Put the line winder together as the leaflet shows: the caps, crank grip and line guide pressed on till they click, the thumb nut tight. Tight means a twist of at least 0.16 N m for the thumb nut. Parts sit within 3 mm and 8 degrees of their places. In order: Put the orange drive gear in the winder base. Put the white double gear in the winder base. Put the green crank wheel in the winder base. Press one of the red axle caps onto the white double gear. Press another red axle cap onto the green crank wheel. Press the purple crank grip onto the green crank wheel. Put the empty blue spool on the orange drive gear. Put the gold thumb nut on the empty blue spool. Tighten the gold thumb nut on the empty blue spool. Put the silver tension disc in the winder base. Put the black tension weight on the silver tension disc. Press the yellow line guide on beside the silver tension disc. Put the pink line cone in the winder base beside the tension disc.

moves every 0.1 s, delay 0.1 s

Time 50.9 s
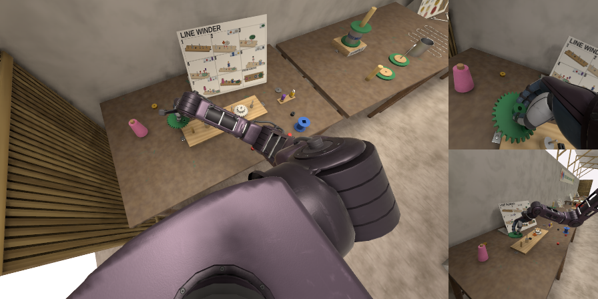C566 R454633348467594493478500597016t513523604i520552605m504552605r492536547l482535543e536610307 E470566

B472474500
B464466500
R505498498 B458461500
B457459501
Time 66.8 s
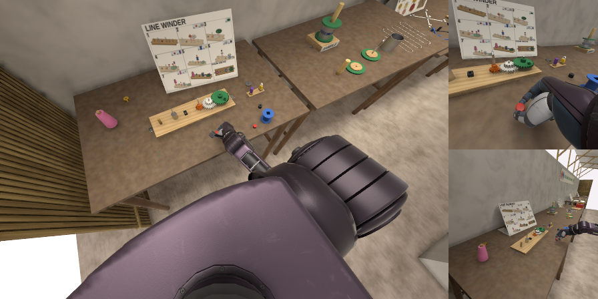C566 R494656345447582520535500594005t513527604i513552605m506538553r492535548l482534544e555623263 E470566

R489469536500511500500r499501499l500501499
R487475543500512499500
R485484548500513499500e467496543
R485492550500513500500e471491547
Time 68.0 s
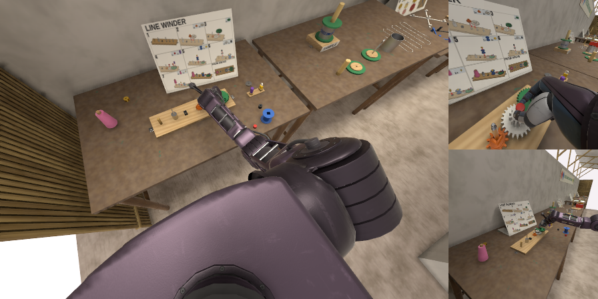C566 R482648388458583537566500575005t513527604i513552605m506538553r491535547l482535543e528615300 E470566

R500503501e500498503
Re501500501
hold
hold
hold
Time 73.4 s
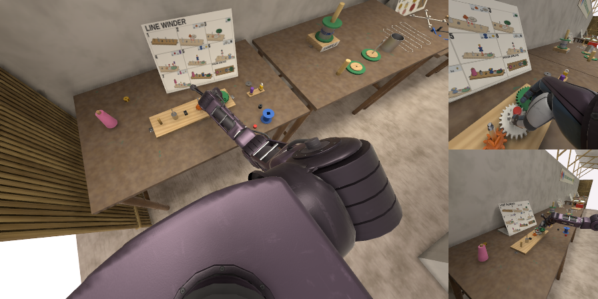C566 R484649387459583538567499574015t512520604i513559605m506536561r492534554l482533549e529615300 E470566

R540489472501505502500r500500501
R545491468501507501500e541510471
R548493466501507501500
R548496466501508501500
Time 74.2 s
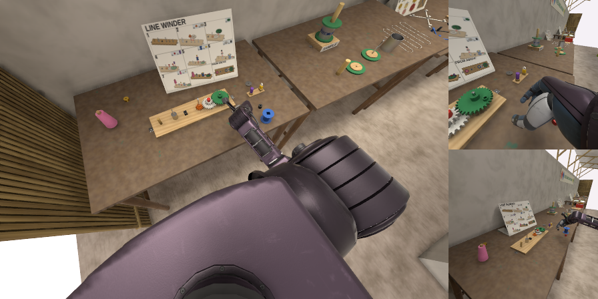C566 R521645363464580548580500560015t512520604i513559605m506536562r492534555l482533550e558621274 E470566

R546508468498508499500
R541510471498507499500
R536512475499505499500
R530512479499504499500e518491476
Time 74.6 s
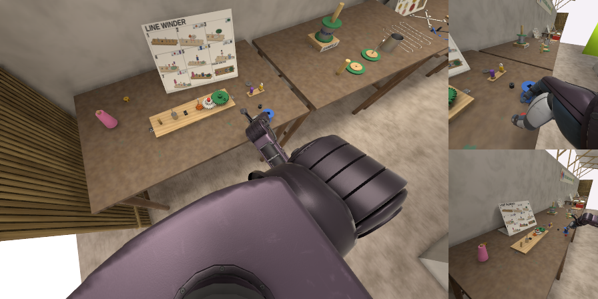C566 R537648352469582549585500553015t512520604i513559605m506536562r492534555l482533550e565619260 E470566

R526511482499503499500e516491480
R517511489499503499500e510494488
R508512496e502499495
R501511501
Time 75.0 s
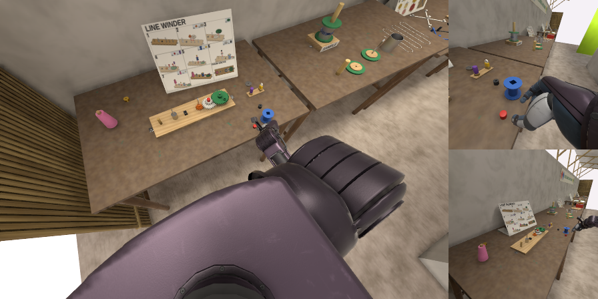C566 R545652348471582549586500550015t512520604i513559605m506536562r492534555l482533550e569617255 E470566

hold
hold
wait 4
R498500501
hold
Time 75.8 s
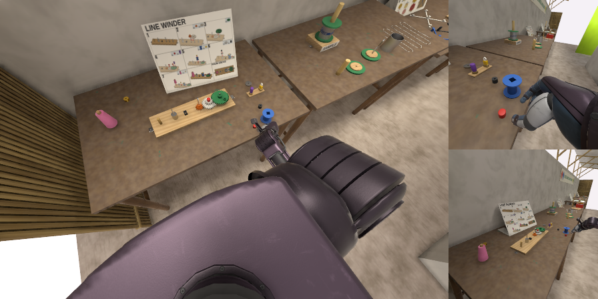C566 R545654348472583549587500550015t512520604i513559605m506536562r492534555l482533550e569617254 E470566

hold
hold
R495501507t500499500i500501500
R491503514
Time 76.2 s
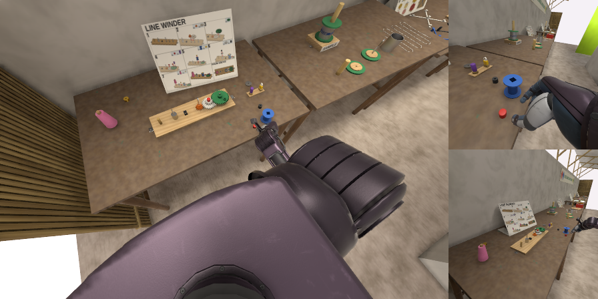C566 R545654348472583549587500550015t512520604i513559605m506536562r492534555l482533550e569617255 E470566

R487507518
R488510517
R491514513
R495516508
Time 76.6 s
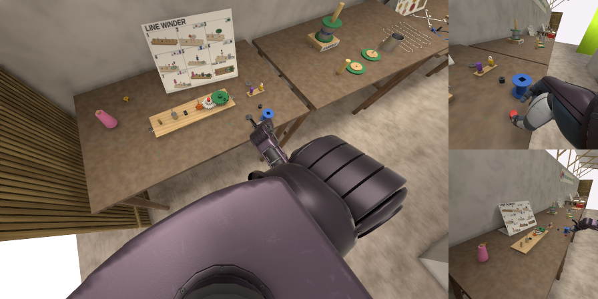C566 R541657354472583549587500550017t512519604i513560605m506536562r492534555l482533550e564619260 E470566

R497515503
R498513502e499500504
R498510501e500500504
R498508501e500500503
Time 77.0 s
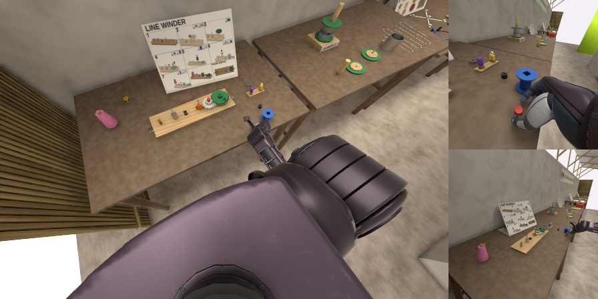C566 R540663356472583549587500550017t512519604i513560605m506536562r492534555l482533550e562621262 E470566

Re499500501
R499502500
hold
hold
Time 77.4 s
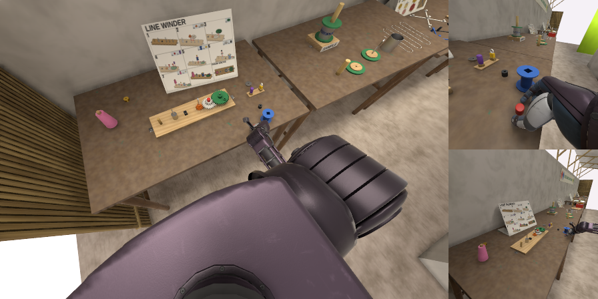C566 R540665356472583549587500550017t512519604i513560605m506536562r492534555l482533550e561621263 E470566

hold
Rt500504500i500495500
hold
Rt500504500i500494500
Rt500504500i500494500
Ri500494500
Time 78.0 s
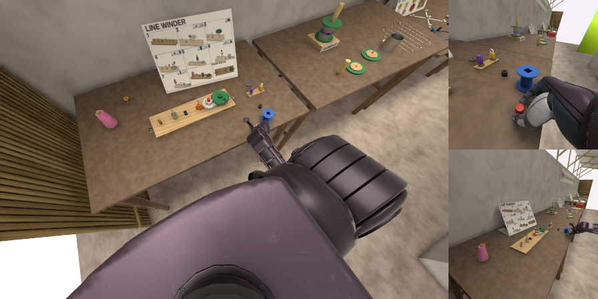C566 R540665356472583549587500550011t512522604i513555606m506536562r492534555l482533550e561621263 E470566

Rt500503500i500494500
Rt500501500i500496499
Rt501508498i502491497m500500499r500500499l500500499
Rt502514495i503486494m500500497r500500497l501500498
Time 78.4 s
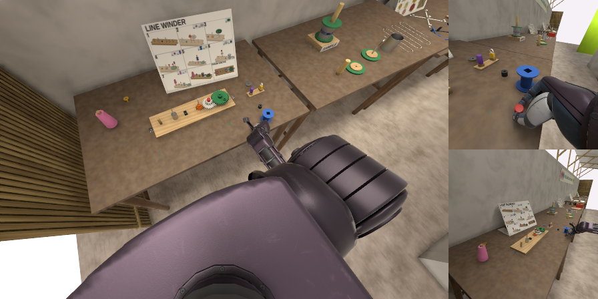C566 R540665356472583549587500550007t512523605i513551606m506536562r492534555l482533550e562621263 E470566

Rt502517494i503485494
Rt502518494i502485494m500500497l501501498
Rt502517495m500500497r500500498l501500498
Rt502516495r500500498
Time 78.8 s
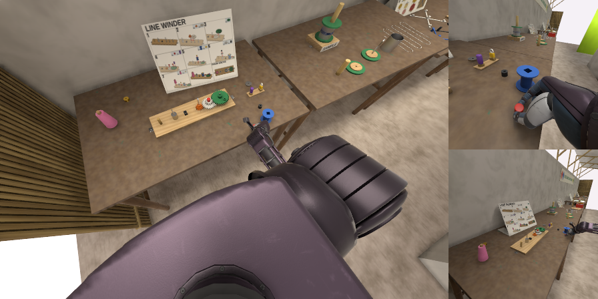C566 R540665356472583549587500550005t513525604i514549605m506536559r492534553l483533548e562621263 E470566

Rm500500497r500500498l500500498
hold
R499498500m500500497r500500498l500500498
R498493501500499500500
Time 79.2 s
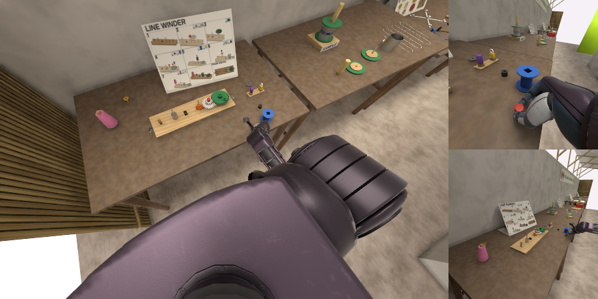C566 R540665356472583549587500550005t513525604i513549605m506537556r492534550l482533545e561621263 E470566

R497486502
R493480506500499500500m500501499r500501498l500501499
R487475511500498500500
R481470517500497500500
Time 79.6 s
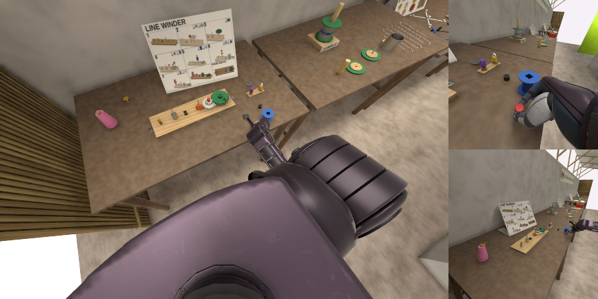C566 R538659358471583549586500551005t513525604i513549605m506537554r492534548l482534544e562620264 E470566

R476466521500496500500
R471464527500495500500
R466466532500494500500e484498542
R460475537500493500500e478496545
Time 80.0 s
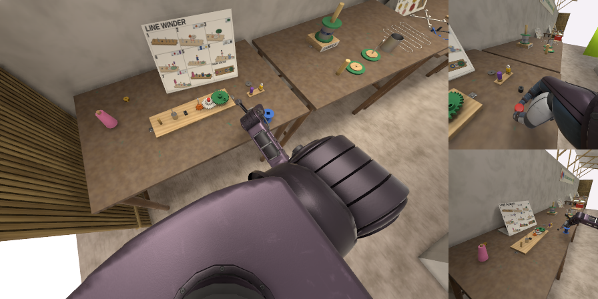C566 R529647367468582547583500556005t513525604i513549605m506538553r492535548l482534544e558621273 E470566

R457485540500493499500e471494545
R456495540500494500500e467493540
R457500538500494500500
R461504534500495500500
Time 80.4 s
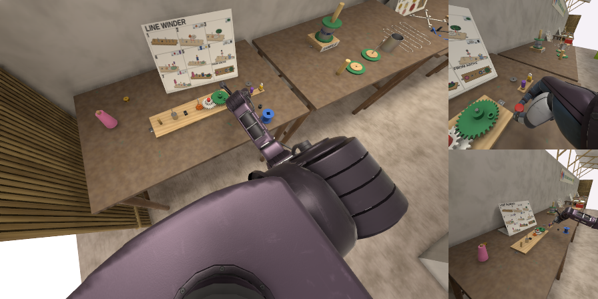C566 R513642382465583544578500562005t513525604i513549605m506538553r492535548l482534544e548619289 E470566

R466506530500495500500
R471506526
R476507521501497501500
R484508514
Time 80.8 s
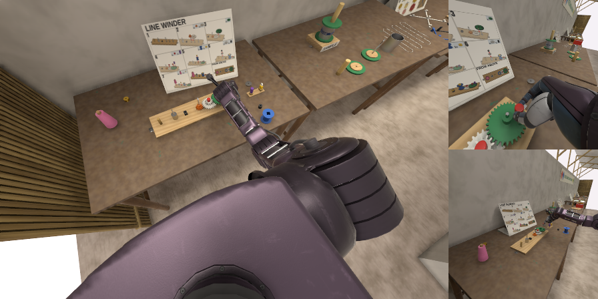C566 R500644393463583542575500566005t513525604i513549605m506538553r492535548l482534544e536615300 E470566

R490509507
R495507502500500500500
hold
hold
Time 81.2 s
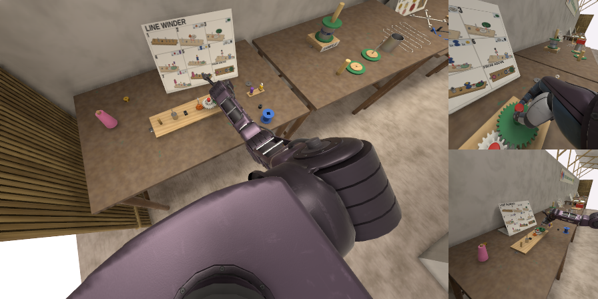C566 R497647396462583541574500567005t513525604i513549605m506538553r492535548l482534544e531613303 E470566

hold
hold
hold
R501499498
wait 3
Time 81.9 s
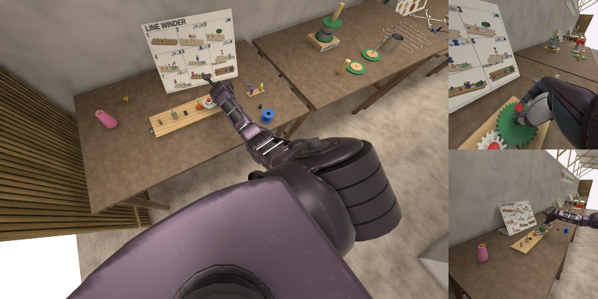C566 R497647396462583541574500567005t513525604i513549605m506538553r492535548l482534544e531613303 E470566

hold
R500500499
R500502499
R500504499
R499506499
R499506499
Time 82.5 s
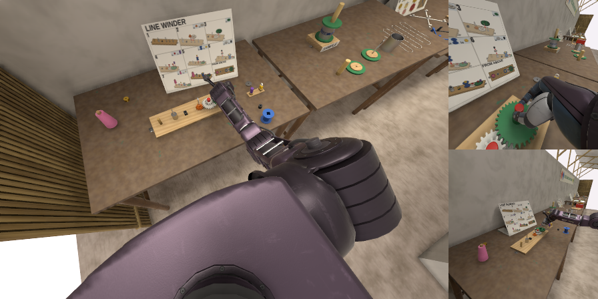C566 R497648396462583541574500567005t513525604i513549605m506538553r492535548l482534544e531613303 E470566

R499506499
R499505499
R499505499
hold
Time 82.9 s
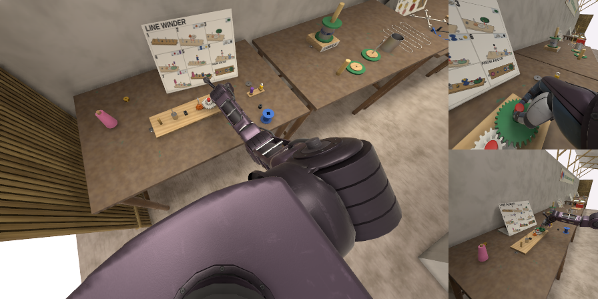C566 R497650396462583542574500567005t513526604i513549605m506538553r492535548l482534544e531613303 E470566

hold
hold
hold
hold
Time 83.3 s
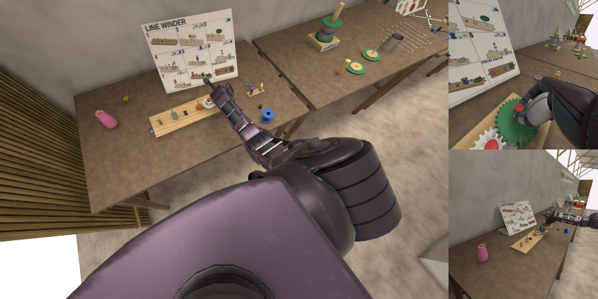C566 R497651396462583542574500567005t513526604i513550605m506538553r492535548l482534544e531613303 E470566

R500501498t503524490i504477489r499501499l500501499
R500504498t504528488i505474487
R500506498i505473486
R500507499
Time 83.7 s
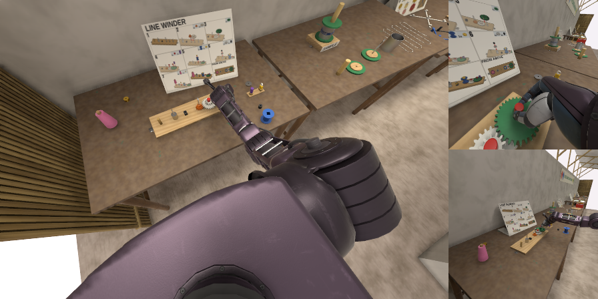C566 R497652396462583542574500567004t514527604i514549605m506538553r491536547l482535543e531613303 E470566

R500507499m500500499r500501500
hold
hold
R499506499
hold
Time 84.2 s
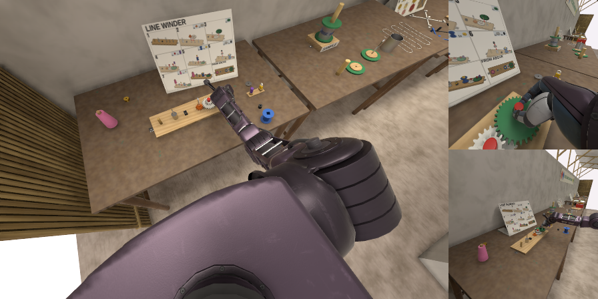C566 R497653397462582542574500567004t515527604i514549605m506538552r491536547l482535543e530613303 E470566

hold
hold
R499506499
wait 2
R499499500
R499498499
R499496499
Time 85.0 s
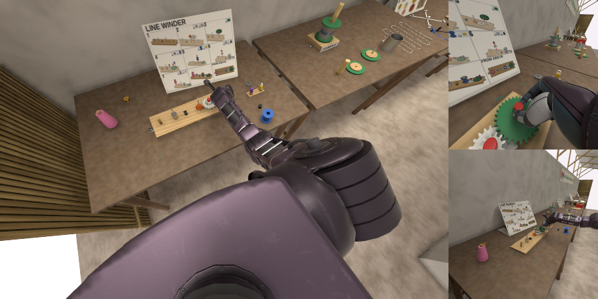C566 R497652397462582542574500567004t515527604i514549605m506538552r491536547l482535543e530613303 E470566

R499495499
R500495499
hold
hold
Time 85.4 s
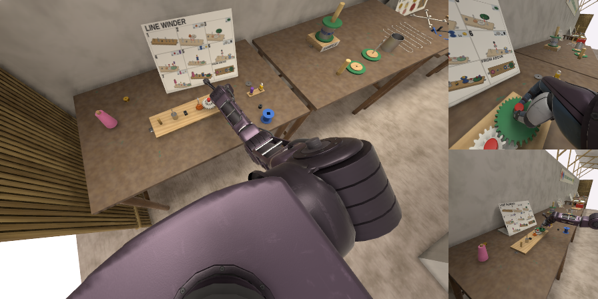C566 R497652396462583541574500567004t513527604i514550605m506537552r491536547l482535543e530613302 E470566

Rt503521492i504479491
R500497498t501508498i501492498
Rt500499500i500501500
R500498498t500497500i500503500
Rt501495500i501504500
Rt501494500i500508499m500498503r500498502l500499503
Rt501496500m500499506r500499502
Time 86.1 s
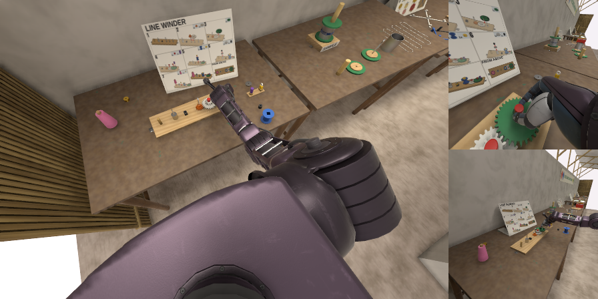C566 R497651396462583542574500567010t512523604i513553606m506537552r491536547l482535543e531613303 E470566

Rt500498500i499504500m499499507r500498505l501498505
Rm499501506r500499503l500500503
Rm500501504r500500502
R499500499t500501500m500500502r500500502l500500501
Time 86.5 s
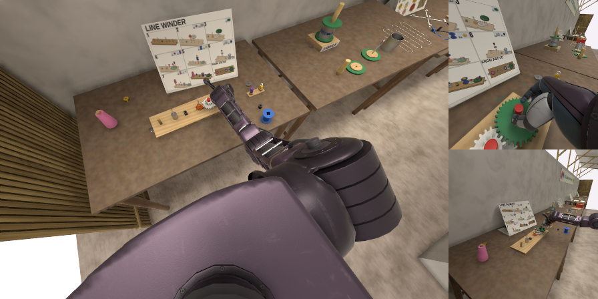C566 R497651396462583542574500567016t513519604i513560606m505536560r491534552l482534547e531613303 E470566

Rm500500502l500500501
R499500499
Rr500500502l500500501
hold
R500495498l501500501
R501487497r500500501
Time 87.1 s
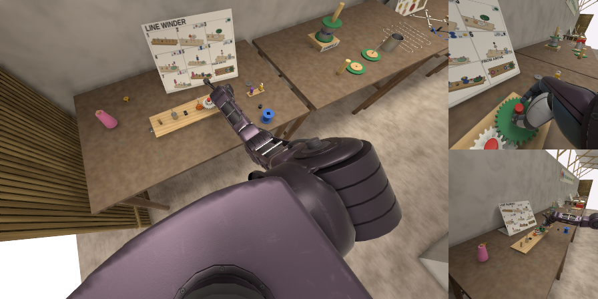C566 R497652396462583541574500567015t513520604i513559606m505536562r491534555l481534549e531613303 E470566

R508482497501500500500
R519483498501501501500l500499500
R533488500502502502500
R545492502503503502500l500499500
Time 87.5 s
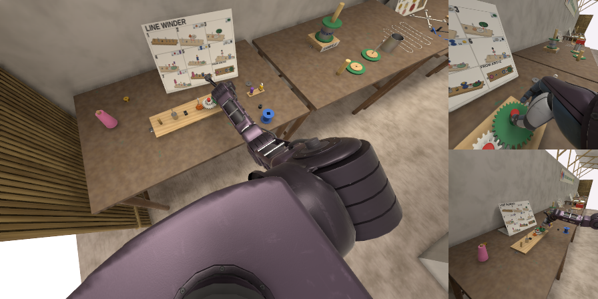C566 R500646396462582542574500567015t513520604i513559606m505536562r491534555l482533550e534614302 E470566

R552495503504503503500
R555497503504503503500e539499492
R554500503504504504500e537497492
R552503502505504503500
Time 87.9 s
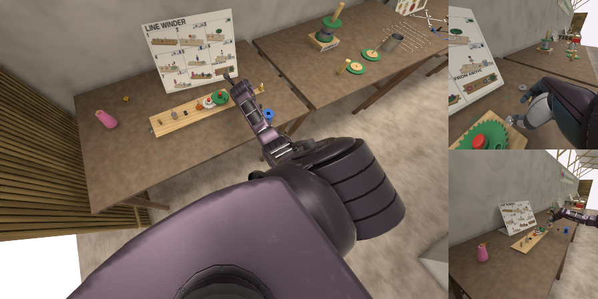C566 R519644397461579547577500564015t513520604i513559606m505536562r491534555l482533550e546615299 E470566

R548506502504504503500
R543509501503503502500
R535510502503502502500
R529511501502502501500
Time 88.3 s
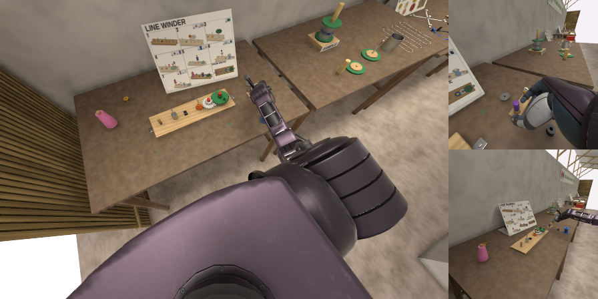C566 R537646398460575553580500561015t513520604i513559606m505536562r491534555l482533550e557614296 E470566

R519511502
R509511503501501500500
R501509503
R498505501
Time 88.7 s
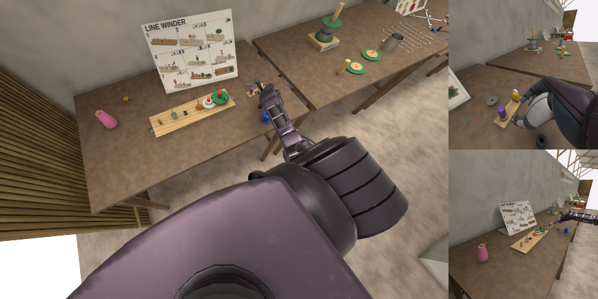C566 R546651400460573555581500559015t513520604i513559606m505536562r491534555l482533550e559613295 E470566

R498501500
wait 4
R499499500
hold
hold
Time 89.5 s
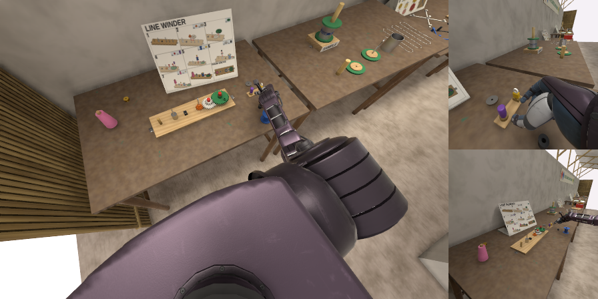C566 R546652400460573555581500559015t513520604i513559606m505536562r491534555l482533550e558613296 E470566

R499499499
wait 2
R494500506t500499500
R489500513
R485502518
R485506518
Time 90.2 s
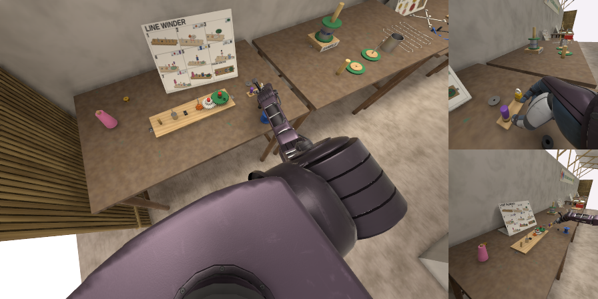C566 R544652403460573555581500559016t513519604i513559606m505536562r491534555l482533550e555613298 E470566

R488511514
R492514508499500500500
R496515504
R498512502
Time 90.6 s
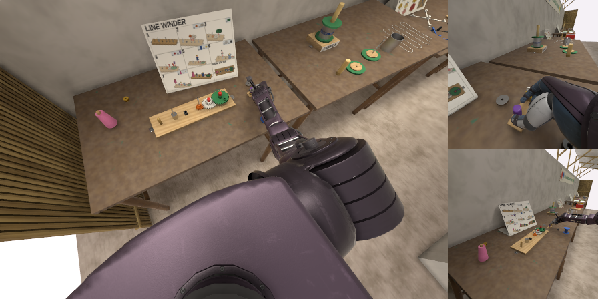C566 R539657408460573555581500559016t513519604i513559606m505536562r491534555l482533550e548610305 E470566

R498510501
R498507500
R499504500
hold
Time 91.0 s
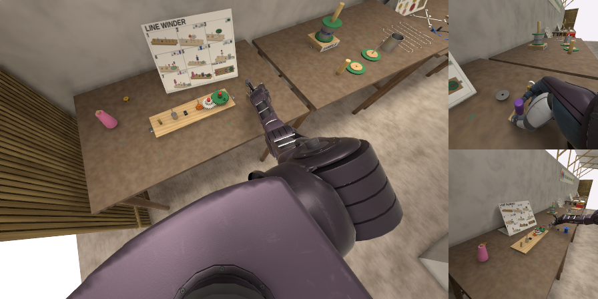C566 R539661409460573555581500559016t513519604i513559606m505536562r491534555l482533550e546610307 E470566

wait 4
R500499499
hold
hold
Rt500504500i500494500
hold
Rt500504500i500494499
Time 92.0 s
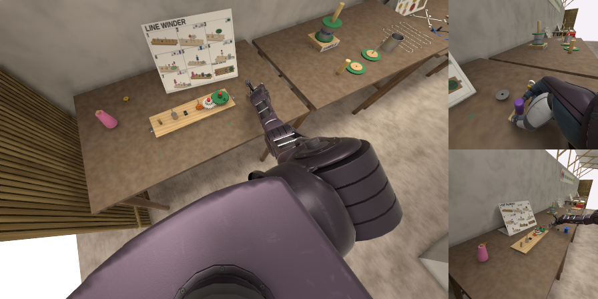C566 R539661409460574555581500559015t513520604i513558606m505536562r491534555l482533550e545609307 E470566

Rt500504500i501493499
Ri501494500
Rt500504500i500498500
Rt500505499i500496499
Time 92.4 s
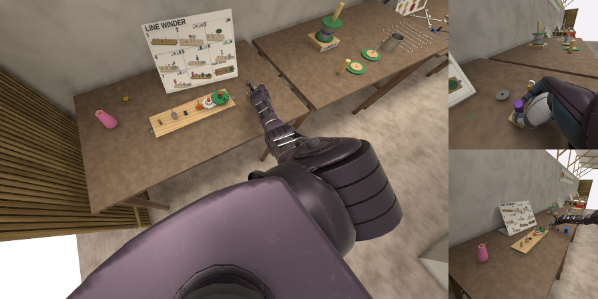C566 R539661409460574555581500559008t513524605i513551606m505536562r491534555l482533550e545609307 E470566

Rt501511497i502490496m500500498r500500498l500501498
Rt502515495i503485494m500500497l501500498
Rt501514495r500500498l501501498
Rt501516495i502484494m500500497r500500498l501501498
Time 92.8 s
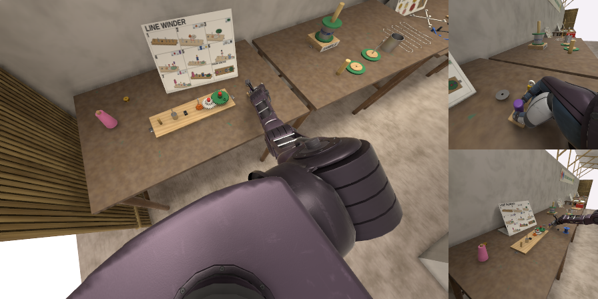C566 R539661409460574555581500559006t513525604i514551605m505537560r491534554l482533548e545609307 E470566

Rm500500497r500500498
Rt502516495r500500498l500500498
hold
Rm500500497r500500498l500500498
